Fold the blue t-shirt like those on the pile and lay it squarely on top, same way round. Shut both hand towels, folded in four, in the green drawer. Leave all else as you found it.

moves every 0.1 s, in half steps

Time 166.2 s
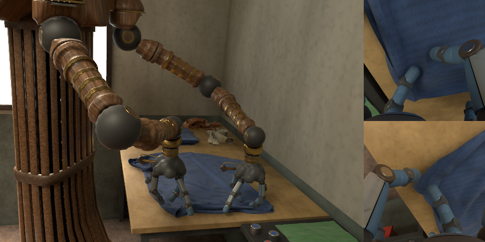C514 R491651543500600500580500560028t500475679i643500660m500523679r357500660e459555447 L571662567500600501428500569031t500526676i643500660m500475676r357500660e531560658

R522494510m500506500
R522496510
R523496509
R525498510t500501500m500499500
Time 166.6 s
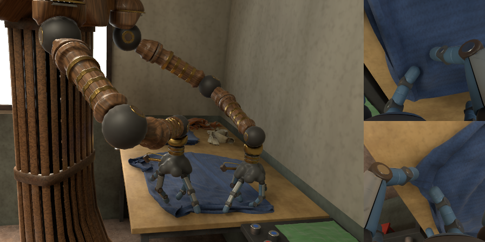C514 R497650545500600500580500560033t500474679i646500658m500526679r355500657e462555450 L571662567500600501428500569031t500526676i643500660m500475676r357500660e531560658

R523502509
R523506506
R521506505t500501500m500499500
R519508504
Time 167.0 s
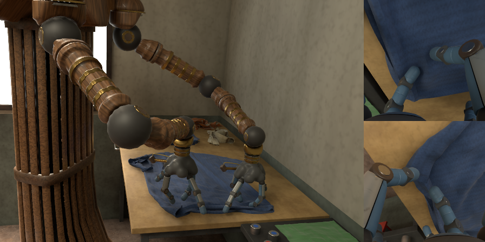C514 R502652546500600500580501560031t500475679i646500658m500525679r355500657e465555452 L571662567500600501428500569031t500526676i643500660m500475676r357500660e531560658

R517508504
R512506504
hold
hold
R498500499
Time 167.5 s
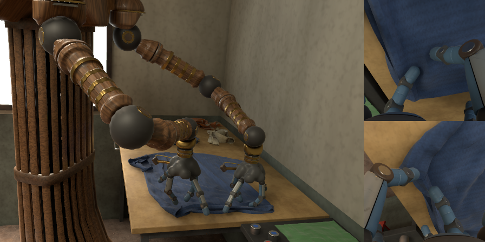C514 R504653546500600500580500560030t500475679i646500658m500525679r355500657e466556454 L571662567500600501428500569031t500526676i643500660m500475676r357500660e531560658

R500506500
R500514500
R499520502e501506506
R500522500e503504507
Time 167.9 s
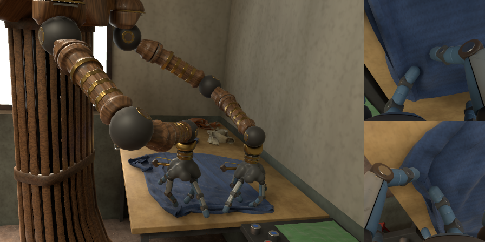C514 R504656546500600500580500560030t500475679i646500658m500525679r355500657e466557454 L571662567500600501428500569031t500526676i643500660m500475676r357500660e531560658

R500520500
R499516502
R499510502
hold
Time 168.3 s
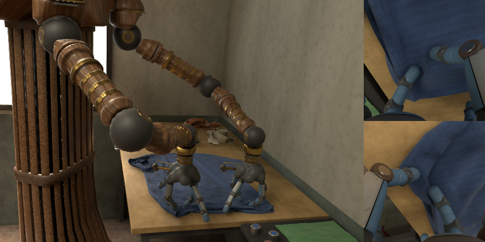C514 R505660547500600500580500560030t500475679i646500658m500525679r355500657e466558455 L571662567500600501428500569031t500526676i643500660m500475676r357500660e531560658

hold
R498498499
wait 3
Rt500504500m500496500
R496500499t500505500m500495500
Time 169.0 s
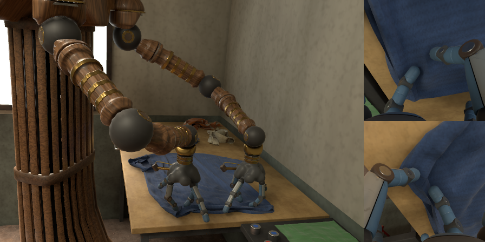C514 R505660546500600500580500560029t500476679i646500658m500524679r355500657e466558455 L571662567500600501428500569031t500526676i643500660m500475676r357500660e531560658

Rt500505500m500495500
R497500498t500505500m500494500
R497500498t500505500m500494500
Rt500505500m500494500
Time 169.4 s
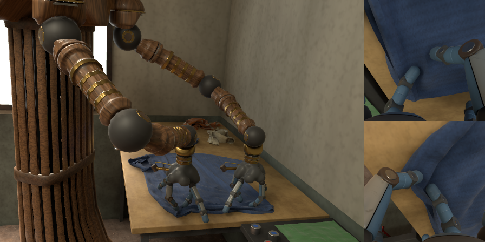C514 R504660546500600500580500560014t500483679i646500658m500517679r355500657e465558455 L571662567500600501428500569031t500526676i643500660m500475676r357500660e531560658

R496498499t500505500m500494499
R496498499t500505500m500494499
R497500498t500505500m500494500
R497500498t500505500m500495500
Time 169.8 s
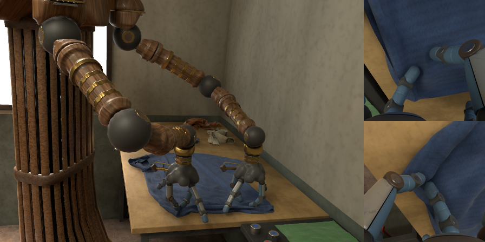C514 R503660545500600500580500560002t500489679i646500658m500511679r355500657e465558454 L571662567500600500428500569031t500526676i643500660m500475676r357500660e531560658

R497500498t500505500m500495500
R496500499t500506499m500493501
Rt500508500m500492500
Rt500508499m500491498
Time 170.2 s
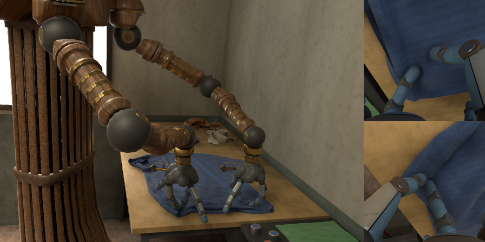C514 R503660545500600500580500560000t500492682i646500658m500510684r355500657e464558454 L571662567500600501428500569031t500526676i643500660m500475676r357500660e531560658

Rt500508495i498500501m500487494r501500501
Rt500511492i495500505m500480490r504500504
Rt500513491i492500507m500478489r507500506
Rt500514492i492500506r508500506
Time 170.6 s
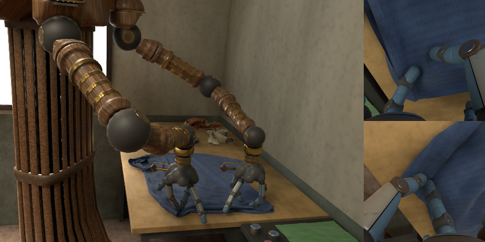C514 R503660545500600500580500560000t500492681i641500662m500509683r359500661e464558454 L571662567500600501428500569031t500526676i643500660m500475676r357500660e531560658

Ri492500506r508500506
Ri492500506r508500506
Rt500511494i492500505r508500505
Ri492500505r508500505
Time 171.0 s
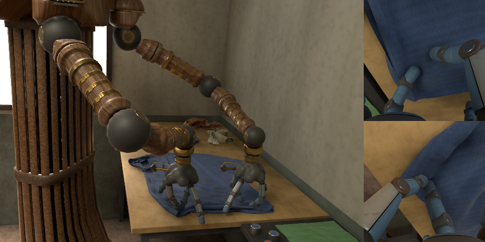C514 R503660545500600500580500560000t500495680i630500670m500510684r369500668e464558454 L571662567500600501428500569031t500526676i643500660m500475676r357500660e531560658

Ri492500505r508500505
Ri492500505r508500505
Ri492500504r508500504
Ri495500502r508500504
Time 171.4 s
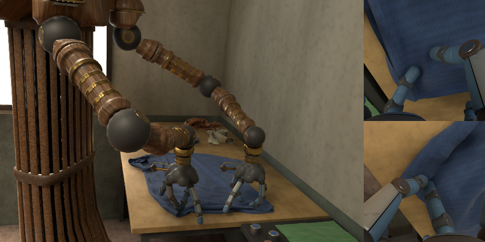C514 R503660545500600500580500560000t500495680i621500675m499510684r378500674e464558454 L571662567500600501428500569031t500526676i643500660m500475676r357500660e531560658

Ri497500501r507500504
Ri496500501r505500503
Ri496500502
hold
R498498499
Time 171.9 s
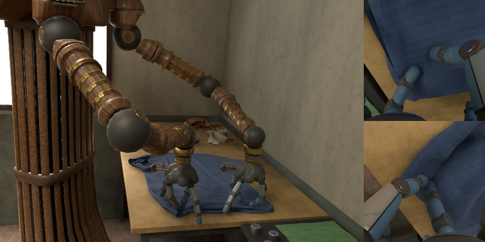C514 R503660545500600500580500560000t500495680i616500677m499510684r384500677e464558454 L571662567500600501428500569031t500526676i643500660m500475676r357500660e531560658

R496494499
R494488498
R491484496
R488484496
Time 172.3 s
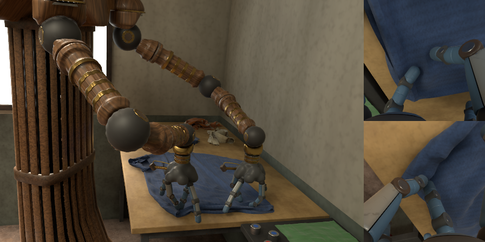C514 R502658545500600500580500560000t500495680i616500677m499510684r384500677e464557453 L571662567500600501428500569031t500526676i643500660m500475676r357500660e531560658

R488488496
R486490495
R485490494
R483492496
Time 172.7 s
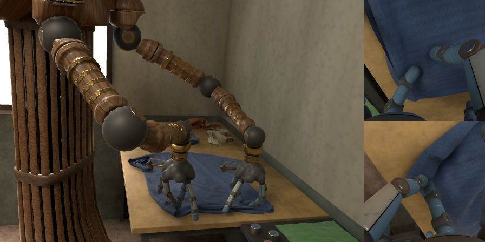C514 R499655543500600500580500560000t500495680i616500677m499510684r384500677e462556451 L571662567500600501428500569031t500526676i643500660m500475676r357500660e531560658

R483494496
R482496495
R482498495
R482498495
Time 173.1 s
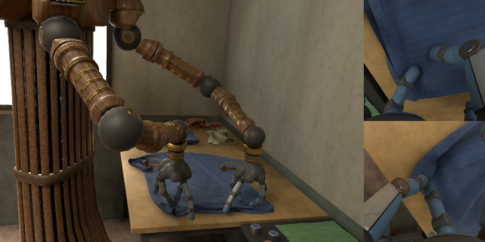C514 R496655542500600500580500560000t500495680i616500677m499510684r384500677e460556449 L571662567500600501428500569031t500526676i643500660m500475676r357500660e531560658

R482498495
R485498494
R491498496
hold
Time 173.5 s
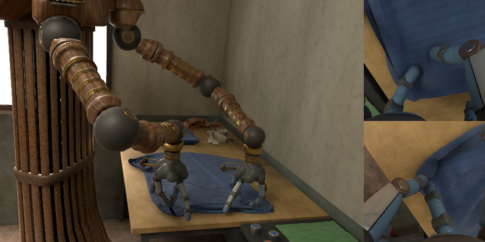C514 R493654541500600500580500560000t500495680i616500677m499510684r384500677e458556447 L571662567500600501428500569031t500526676i643500660m500475676r357500660e531560658

hold
R493500500500502500500
R488500496500506500500
R485500494500508500500e490500493
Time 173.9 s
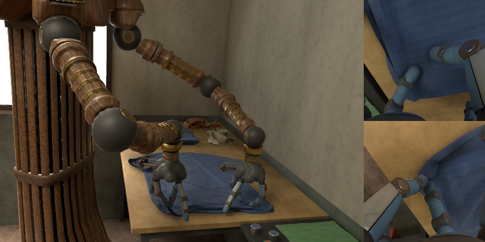C514 R491654541500600500581500559000t500495680i616500677m499510684r384500677e457556447 L571662567500600501428500569031t500526676i643500660m500475676r357500660e531560657

R483502493500508500500e490500493
R482502495500510500500
R483502496500510500500
R483502493500510500500
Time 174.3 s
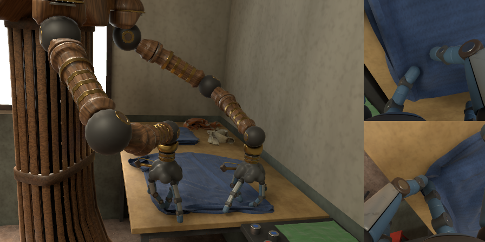C514 R488655539500600500585500553000t500495680i616500677m499510684r384500677e454557445 L571662567500600501428500569031t500526676i643500660m500475676r357500660e531560658

R483504493500510500500
R482504495500510500500
R483504493500510500500
R483504493500512500500
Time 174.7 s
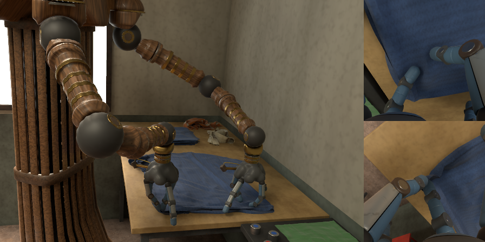C514 R484656537500600500589500545000t500495680i616500677m499510684r384500677e449559443 L571662567500600501428500569031t500526676i643500660m500475676r357500660e531560657

R485506494500512500500
R485506494500510500500
R486506495500510500500
R486506495500510500500
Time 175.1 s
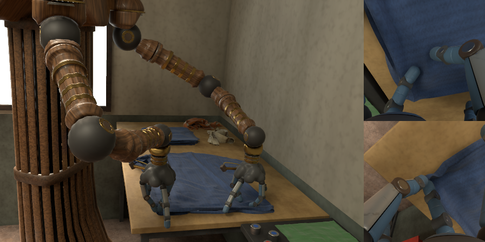C514 R481658536500600500593500537000t500495680i616500677m498510684r384500677e445561442 L571662567500600501428500569031t500526676i643500660m500475676r357500660e531560657

R489506495499508502500
R489506495499508502500
R490504498500508500500
R494502498
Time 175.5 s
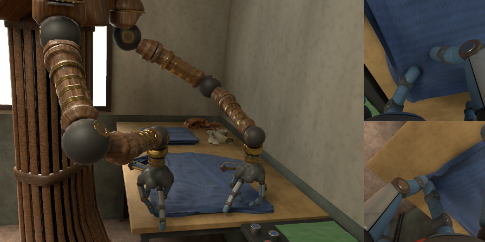C514 R479659535500600500595500532000t500495680i616500677m498510684r384500677e442563441 L571662567500600501428500569031t500526676i643500660m500475676r357500660e531560657

hold
hold
L498504503
L499494502t500503502m500497502
L499472502t500500501i499500502m500502500r502500502
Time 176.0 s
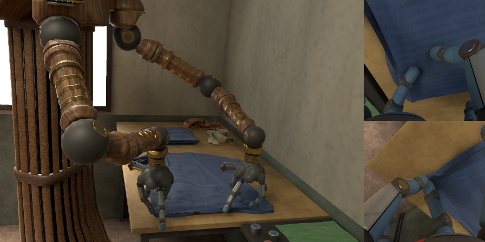C514 R479659535500600500595500532000t500495680i616500677m498510684r384500677e441563441 L571662567500600501428500569032t500527676i643500660m500474676r357500660e531560658

L497448500t500494498i496500503m500510496r506500505
L496430502499500502500t500490496i492500506m500514494r508500506
L495424504500500503500t500504502i504500497m500494503r495500496e517464507
L495436504502500504500e516466501
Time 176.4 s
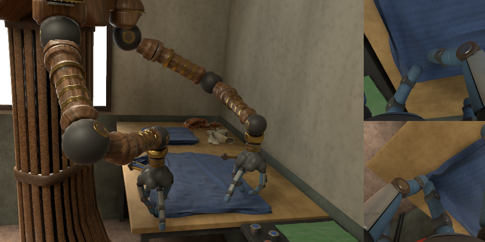C514 R479659535500600500595500532000t500495680i616500677m498510684r384500677e441563441 L571649567499600500428499569020t500522675i639500663m500482674r362500664e533554661

L498468503m500488505
L499494502
hold
Li502500498
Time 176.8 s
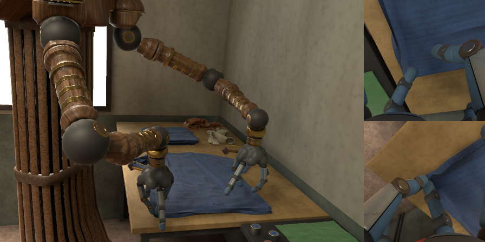C514 R479659534500600500595500532000t500495679i616500677m498510684r384500677e441563441 L571645567498600501428498569040t500530679i644500659m500471679r354500658e534552662

hold
hold
R498498499 B499500502
R498498496500502500500 B498500504
R497500493 B498500505
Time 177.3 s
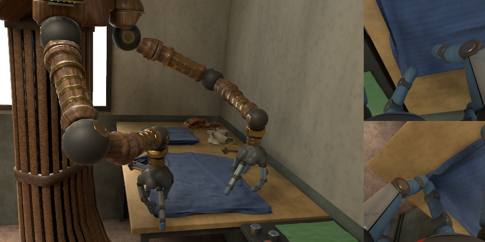C514 R479659535500600500595500532000t500495680i616500677m498510684r384500677e441563441 L570645569498600501427498568040t500530679i644500659m500470679r354500658e533552663

R499500492500504500500 B498500507
R500498490 B497499509
R498498489500504500500 L499498502 B496499510
R496500485500504500500 B495499511
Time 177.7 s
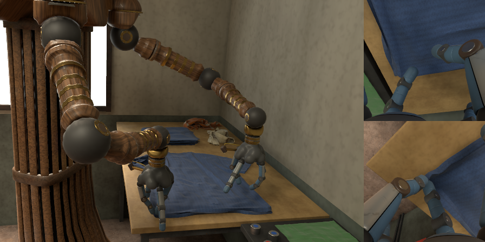C514 R479659534500600500595500532000t500495679i616500677m498510684r384500677e442562441 L570645573498600501426498567040t500530679i644500659m500470679r354500658e530552666

R497500483500506500500 B494500513
R498498482498506499500 B494500515
R498498482498506499500 B494499516
R498500479500508500500 B493499517
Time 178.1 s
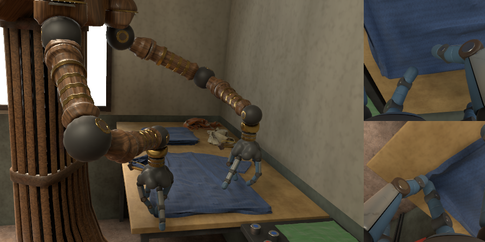C514 R479659534500600500595500532000t500495680i616500677m498510684r384500677e442561441 L567645582498600501422498563040t500530679i644500659m500470679r354500658e524552672

R497500476500508500500 B493499518
R498498474500508500500 B493499519
R498498474500508500500 B492499521
R497500473500508500500 B491499522
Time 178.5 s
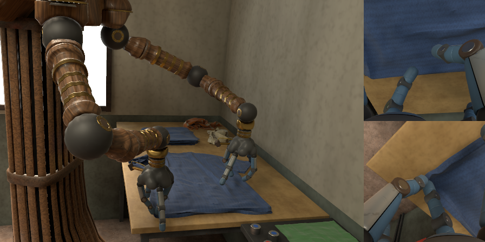C514 R479659534500600501595500532000t500495679i616500677m498510684r384500677e443560441 L564645593498600501419498558040t500530679i644500659m500470679r354500658e516552680

R497498473500508500500 B491499522
R498498472500508500500 B491499522
R496500471500510500500 B491499523
R496500471498510499500 B491499524
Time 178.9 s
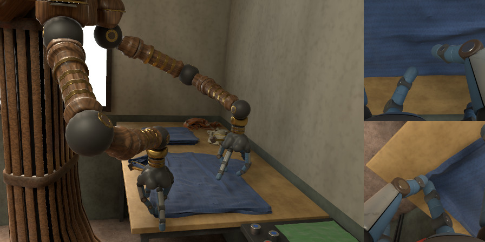C514 R479659534500600501595500532000t500495680i616500677m498510684r384500677e443558441 L560645606498600501415498552040t500530679i644500659m500470679r354500658e506552689

R497498469498510499500 B490499524
R497498469499510502500e483486483 B490499524
R497498469500510500500e483484483 B490499524
R499500470500510500500 B491499524
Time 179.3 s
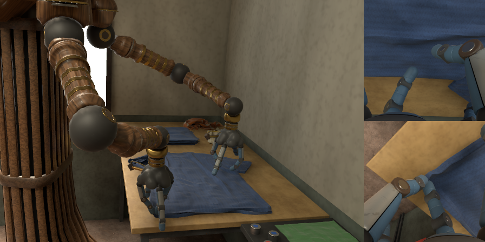C514 R479659534500600500595500532000t500495680i616500677m498510684r384500677e445555441 L555645617498600500412498547040t500530679i644500659m500470679r354500658e494552698

R497500469500510500500 B491499524
R497498469500508500500 B491499524
R498498472500508500500 B490499524
R497498473500510500500 B490499523
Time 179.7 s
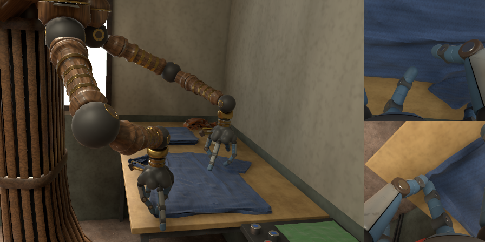C514 R480659535500600501595500532000t500495679i616500677m498510684r384500677e446553442 L548645631498600500408498539040t500530679i644500659m500470679r354500658e482552705

R495498472498510499500 B491499522
R495498472498508499500 B492499521
R498500474500508500500 B492499521
R498500474499508502500 B492499520
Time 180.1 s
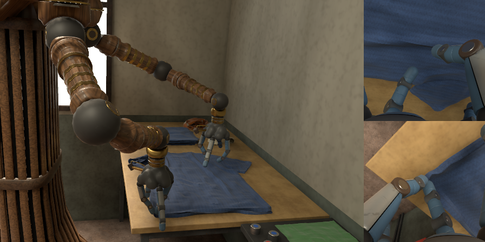C514 R479659535500600501595500532000t500495680i616500677m498510684r384500677e447551442 L541645641498600500406498533040t500530679i644500659m500470679r354500658e470552711

R497500476499508502500 B493499519
R498498479500506500500 B493499518
R499498480500506500500 B493499516
R498498482500506500500 B494499515
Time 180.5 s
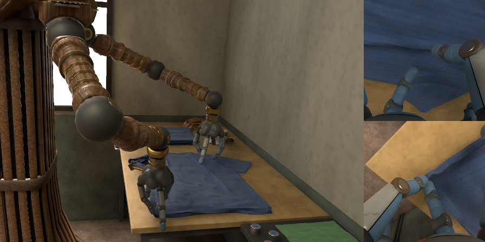C514 R480659534499600500595500532000t500495679i616500677m498510684r384500677e448549443 L535645649498600500404498528040t500530679i644500659m500470679r354500658e461552716

R497498483498506499500 B495499514
R498498486498504499500 B495499512
R498498489500504500500 B495500510
R498498489500504500500 B496500509
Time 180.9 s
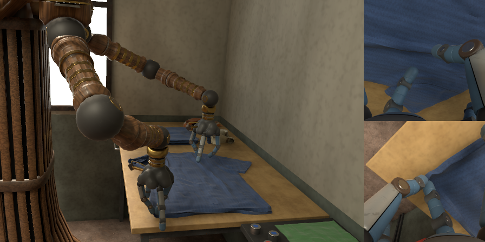C514 R479659535500600500595500532000t500495679i616500677m498510684r384500677e449548443 L531645654498600500403498525040t500530679i644500659m500470679r354500658e454552718

R497498490 B497500508
R497500493500502500500 B498500506
R498500496 B499500504
R498498499 B499500503
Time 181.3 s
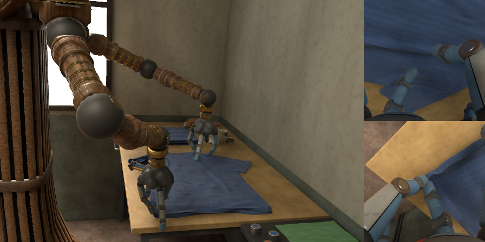C514 R479659535499600500595500532000t500495679i616500677m498510684r384500677e449548444 L529645657498600500403498523040t500530679i644500659m500470679r354500658e450552720

hold
hold
R497498500
hold
hold
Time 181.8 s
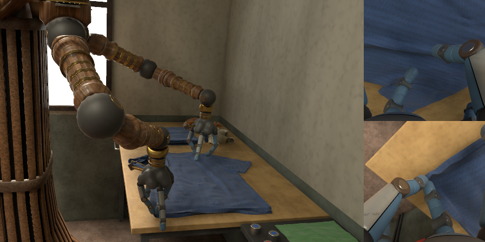C514 R479659535500600500595500533000t500495679i616500677m498510684r384500677e449548444 L529645657498600500403498523040t500530679i644500659m500470679r354500658e450552720

L493494500
L472478495
L451458490
L436446487
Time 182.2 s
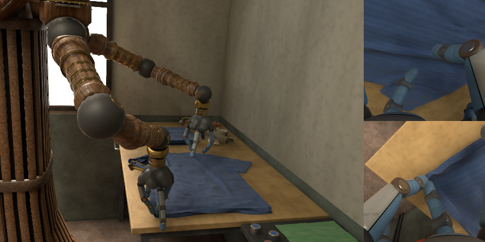C514 R480659535499600500595500533000t500495679i616500677m498510684r384500677e449548444 L522638655498600500403498523040t500530679i644500659m500470679r354500658e447551724

L432444486e480482532
L427444486e481480531
L425446484e481482528
L424448486
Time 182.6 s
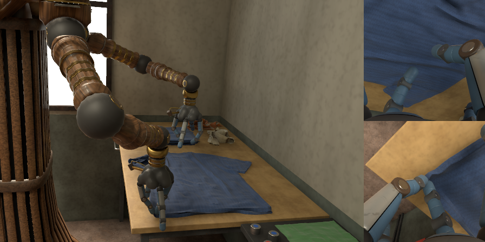C514 R479659535499600500595500533000t500495679i616500677m498510684r384500677e449548444 L507627652499600500403499523040t500530679i644500659m500470679r354500658e442547731

L425454489499498504500
L426458490499488512500
L430462492501478520500
L432464492500474524500e499498502
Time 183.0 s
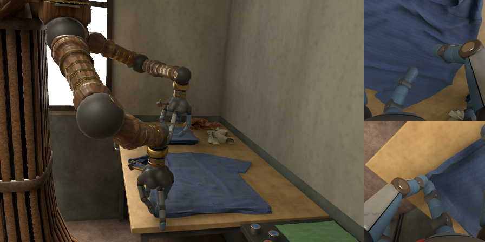C514 R479659535500600500595500533000t500495679i616500677m498510684r384500677e449548444 L491618650490599500401490512040t500530679i644500659m500470679r354500658e438547735

L436468494500474524500e498498503
L438472498501474523500e495502504
L441474498500474522500e497488508
L445478498500476522500e501468513
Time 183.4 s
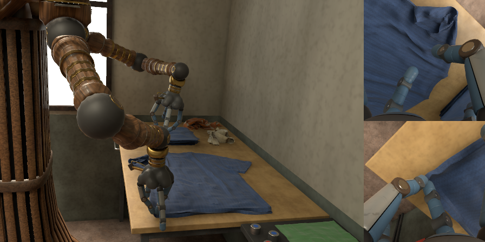C514 R479659535499600500595500533000t500495679i616500677m498510684r384500677e449548444 L479612649477597497403477495040t500530679i644500659m500470679r354500658e436545737

L451484500500478522500e498478510
L456488501499478519500e490500508
L463492504500482514500
L479494502499490509500
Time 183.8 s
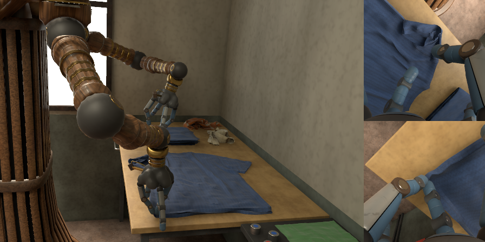C514 R479659535499600500595500533000t500495679i616500677m498510684r384500677e449548444 L469610649466594492409465480040t500530679i644500659m500470679r354500658e433543740

L490498500
hold
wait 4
L496500502
hold
